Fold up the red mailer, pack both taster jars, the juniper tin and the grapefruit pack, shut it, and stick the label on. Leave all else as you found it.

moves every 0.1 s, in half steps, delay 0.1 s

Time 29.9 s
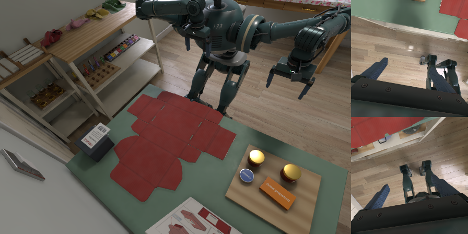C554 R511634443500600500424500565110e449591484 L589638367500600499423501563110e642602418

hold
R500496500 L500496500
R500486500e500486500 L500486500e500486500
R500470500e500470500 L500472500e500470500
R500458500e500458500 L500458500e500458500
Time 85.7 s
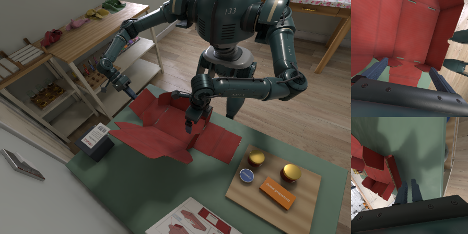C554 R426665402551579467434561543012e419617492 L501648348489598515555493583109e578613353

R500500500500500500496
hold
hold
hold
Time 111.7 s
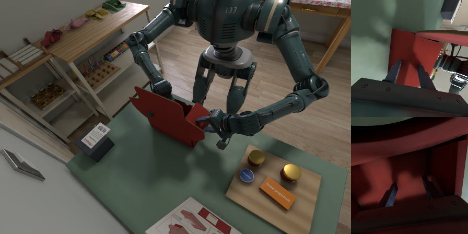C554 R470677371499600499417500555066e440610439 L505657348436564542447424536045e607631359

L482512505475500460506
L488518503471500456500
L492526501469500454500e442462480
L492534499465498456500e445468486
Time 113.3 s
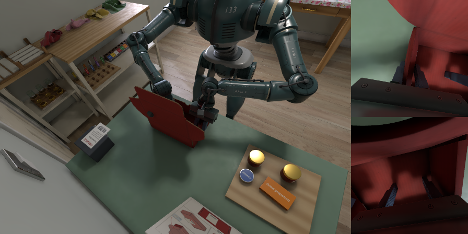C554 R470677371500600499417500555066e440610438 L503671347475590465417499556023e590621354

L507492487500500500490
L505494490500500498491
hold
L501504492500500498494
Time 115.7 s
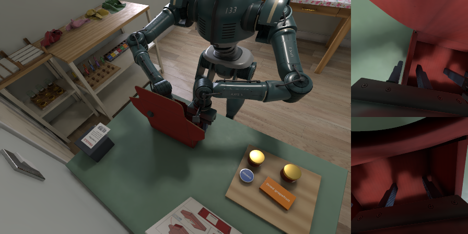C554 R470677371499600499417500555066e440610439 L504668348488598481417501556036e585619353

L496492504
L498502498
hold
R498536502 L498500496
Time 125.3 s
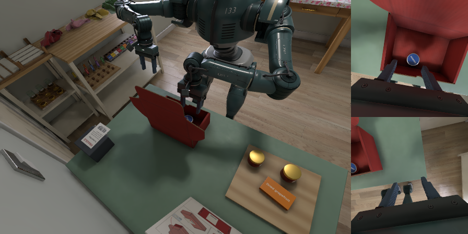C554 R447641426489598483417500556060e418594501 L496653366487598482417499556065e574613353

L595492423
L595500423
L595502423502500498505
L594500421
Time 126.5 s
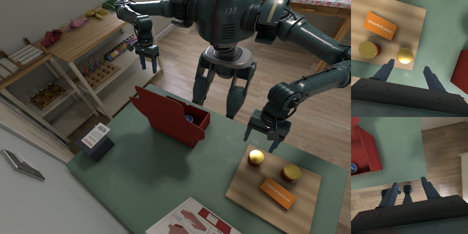C554 R448641426489598483417500556060e418594501 L554652318487598483417499556078e628607361

L505510492
hold
hold
L496532494
L493562488
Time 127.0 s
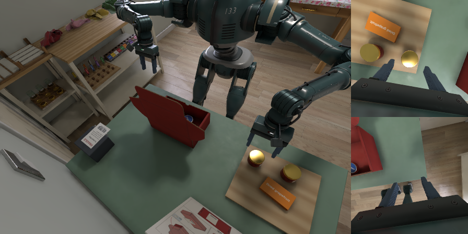C554 R448641426489598483417500556060e418594501 L557656315488598483417499556078e629607361

L493568488
L495554490
L496530494
L498510498
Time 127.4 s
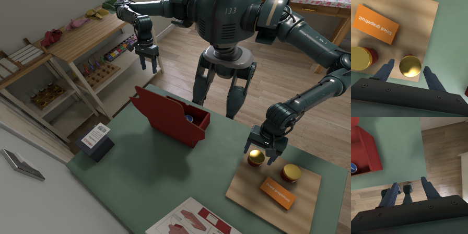C554 R448641426489598483417500556060e418594501 L556667313488598483417499556078e627611361

L500500500
hold
L500500500500500500472
hold
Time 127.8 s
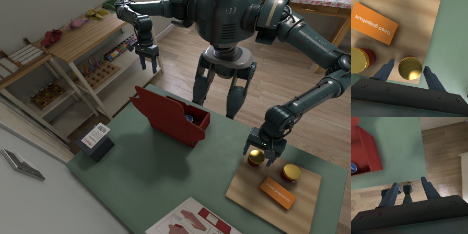C554 R448641426489598483417500556060e418594501 L556670312488598483417499556078e626612361

hold
hold
hold
hold
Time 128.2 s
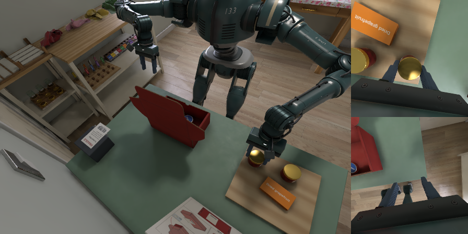C554 R448641426489598483417500556060e418594501 L555670312488598483417499556053e626612361

L500492500
L500462500500500500496
L496426500
L479402514
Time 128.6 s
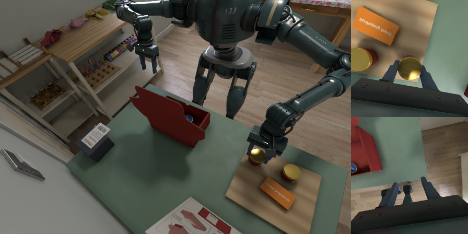C554 R448641426489598483417500556060e418594501 L555664312488598483417499556053e627611361

L456402527
L425432546e448486474
L400468559e434492471
L388492564
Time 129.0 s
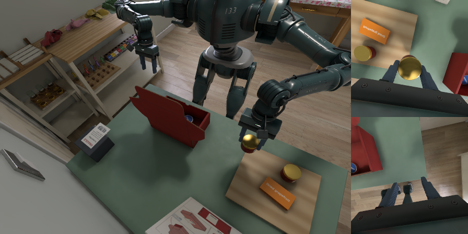C554 R448640426488598483417500556060e418594501 L544648320488598483417499556053e621607357

L389498566
L387500567
L387500567
L389500566
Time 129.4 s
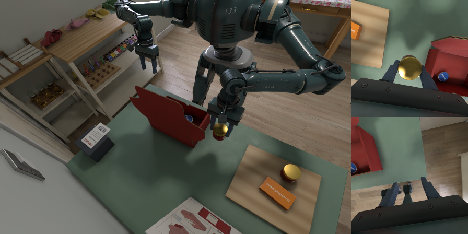C554 R448641426488598483417500556060e418594501 L523647332488598483417499556053e602608352

L389498566e394500500
L389498566e386496508
L390498564e389494516
L402500557e401494521
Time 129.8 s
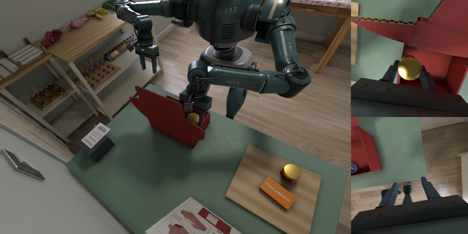C554 R448641426488598483417500556060e418594501 L496647348488598483417499556053e579609352

L419498548e421492522
L456498527e453498515
L485498509e486498505
L500500500
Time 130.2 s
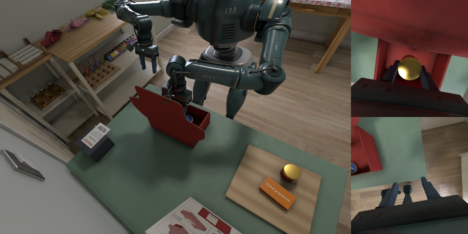C554 R448641426489598483417500556060e418594501 L482647356488598483417499556053e562608356

hold
L500506498
L495540490
L491578483
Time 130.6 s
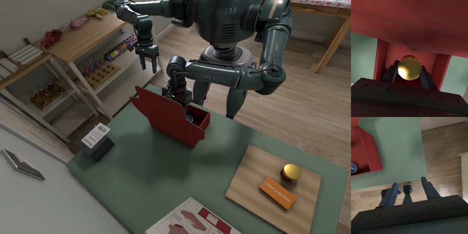C554 R448641426489598483417500556060e418594501 L482647356487598483417499556053e562608356

L491594487
L496586494
L500568500
L500548500500498500511
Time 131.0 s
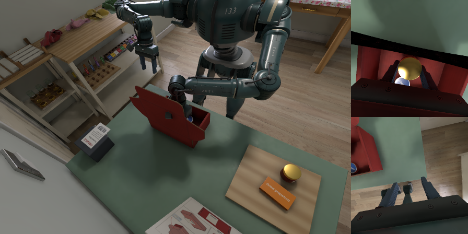C554 R448641426489598483417500556060e418594501 L480667353488598483417499556053e562616358

L500524500
L502508500
hold
L500500500
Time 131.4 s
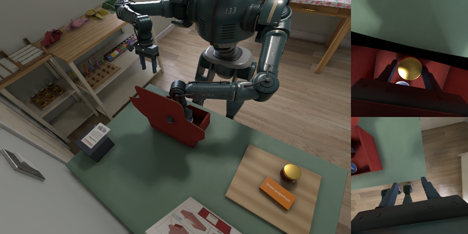C554 R448641426488598483417500556060e418594501 L480672353488598483417499556064e562620359

hold
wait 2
L500462500
L504424502500502500500e503458488
L522402498500506500500
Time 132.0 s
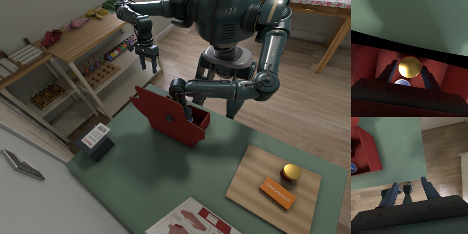C554 R448641426489598483417500556060e418594501 L480669353488598483417499556064e562619358

L544406493500510500503
L572436473500518500500
L597470451500528498503
L612494438502532498500
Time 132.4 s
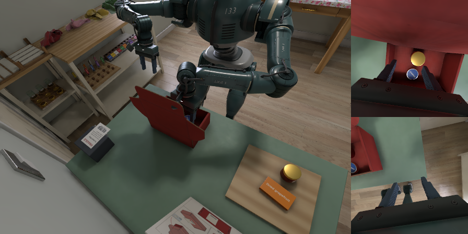C554 R448641426489598483417500556060e418594501 L492650350486598484423499564068e570610354

L612500438502532500500
L610502438500532500500e614492500
L610500438500532500503
L612500438500532500500
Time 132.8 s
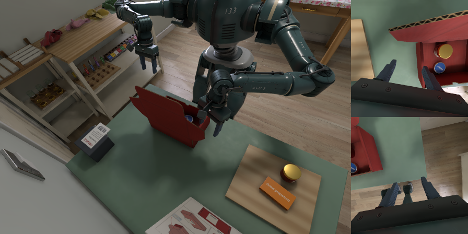C554 R448641426489598483417500556060e418594501 L515650336482598488441499581071e595609351

L612502438500532500500
L610500436500532500500
L610500436500532498503
L610500436500532498500
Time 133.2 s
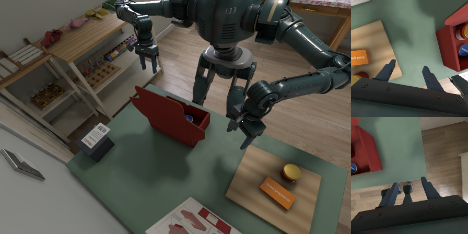C554 R448641426489598483417500556060e418594501 L539650322480598493461499592074e616608356

L610500436500532500500
L610500436500534500500e546484523
L612502436498534500503
L612502436498532500500
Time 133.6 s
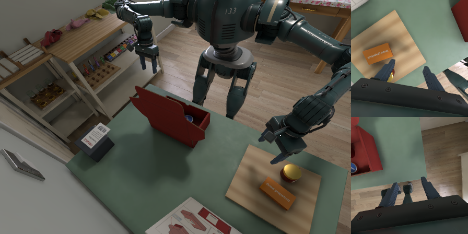C554 R448641426489598483417500556060e418594501 L563650309479598498485499599077e628606361

L606508440500532500500
L579524452498526500500
L548540466498518498500
L521530482
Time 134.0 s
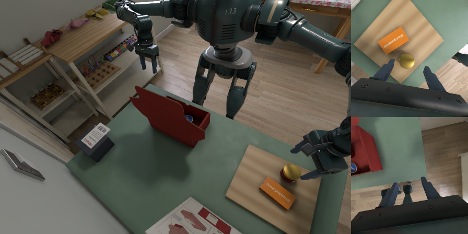C554 R448641426489598483417500556060e418594501 L581652299478598502503499600077e631605362

L506512496
hold
hold
L494532500
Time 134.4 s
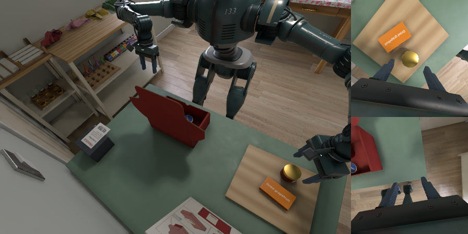C554 R448641426489598483417500556060e418594501 L584656297479598502507499600077e630606362

L490562501
L488568501
L490552501
L494530500
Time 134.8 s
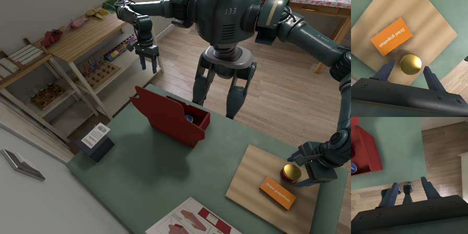C554 R448641426489598483417500556060e418595501 L582666297479598502507499600077e629609362

hold
hold
hold
L500500500500500500472
hold
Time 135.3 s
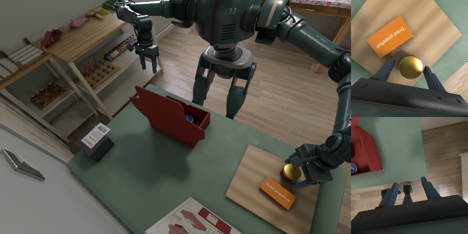C554 R448641426489598483417500556060e418594501 L581669297479598502507499600077e628611362

hold
hold
hold
hold
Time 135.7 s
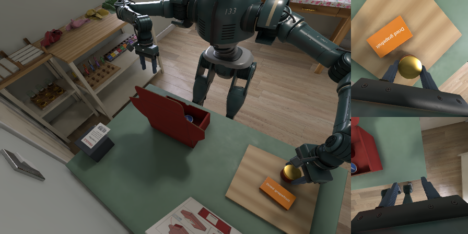C554 R448641426489598483417500556060e418594501 L581669297479598502507499600053e628611362

L500482500
L500448500500500500496
L492416505500502500500e504472500
L477400516500504500500e502468498
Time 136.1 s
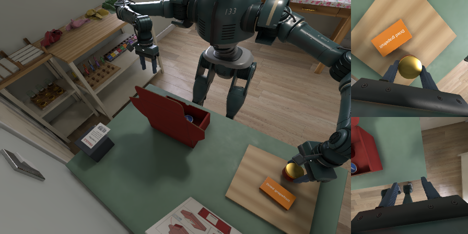C554 R448641426488598483417500556060e418595501 L581663297479598502507499600053e629610362

L454414533500508500500e498472494
L430448551500514500500
L410476563502516500500
L403492567502518500500
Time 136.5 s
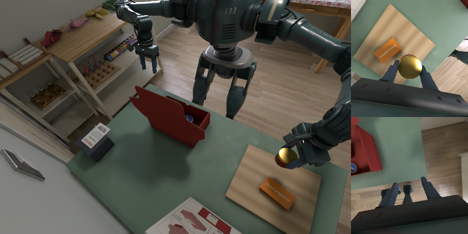C554 R448641426488598483417500556060e418594501 L570648305480598503515500599053e629604361

L403498567500518502500
L403500569500518502500
L405500569500518500500
L403500567502518500500
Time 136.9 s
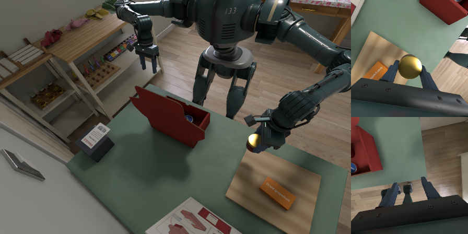C554 R448641426488598483417500556060e418594501 L549647319480598506527500596053e623606358

L403500567502516500500e444504480
L405498567500516500500e438500480
L405498567500518502500e435502483
L403500567500518502500
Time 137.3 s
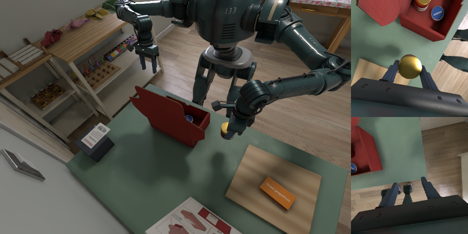C554 R448641426488598483417500556060e418594501 L531647332481598508537499593053e610607354

L403500569500518500500
L403498569500518500500
L410498563500516500500
L420498554500514502500
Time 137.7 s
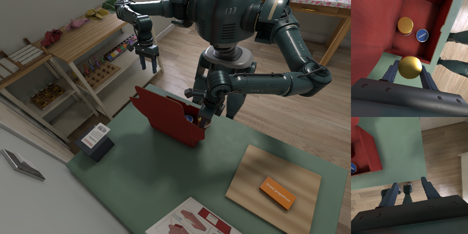C554 R448641426488598483417500556060e418594501 L510647347483598511550499587053e593609351

L445498538500510502500
L475500518
hold
L502500500
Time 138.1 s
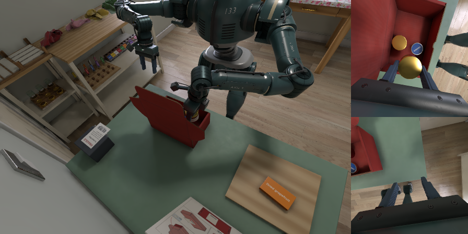C554 R448641426488598483417500556060e418594501 L498647355483598512556500583053e581609352

hold
L496522496
L491560485
L489588483e494532506
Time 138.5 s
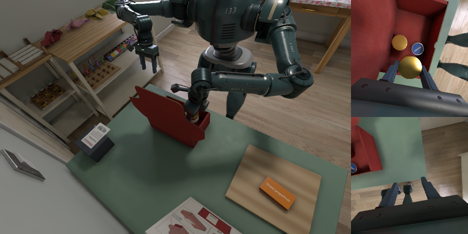C554 R448641426488598483417500556060e418594501 L498649355483598512556500583053e581610352

L493592488e496532506
L498578496
L500558500
L500536500500500500511
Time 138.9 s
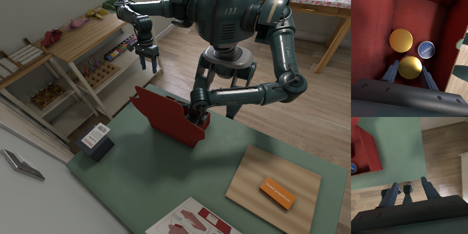C554 R448641426489598483417500556060e418594501 L496667352483598512556499583053e580617353

hold
L500502500
hold
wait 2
L502464500
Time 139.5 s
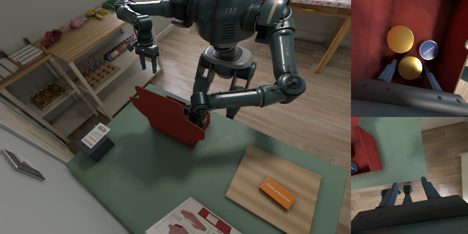C554 R448641426489598483417500556060e418594501 L496672352483598512556499583064e580619354

L504426502500498500500
L512402501500490500500
L522406498500478500500
L533434488500460500500
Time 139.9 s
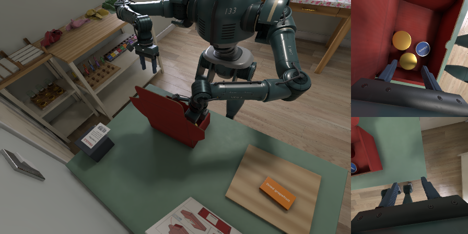C554 R448641426489598483417500556060e418594501 L498656352482598511552500586064e581614352

L538470475500448498503e544482495
L540492467502442498500e546492499
L540498465502440500500e546498501
L540502467500440500500e542498501
